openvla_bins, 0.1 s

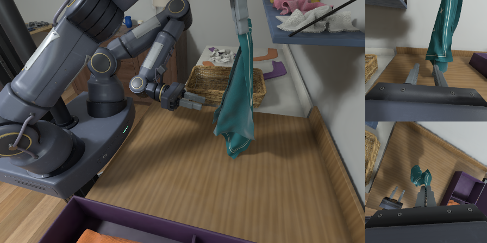R 126 -202 419, 29 83 48, 22 43 -87, 2. L 58 -62 660, 93 28 -22, -35 60 -72, 34. Base. Camera 515, -4 -78 -62

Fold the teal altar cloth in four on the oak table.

128 128 128 128 128 128 0 128 129 127 128 126 126 78 128 128 128
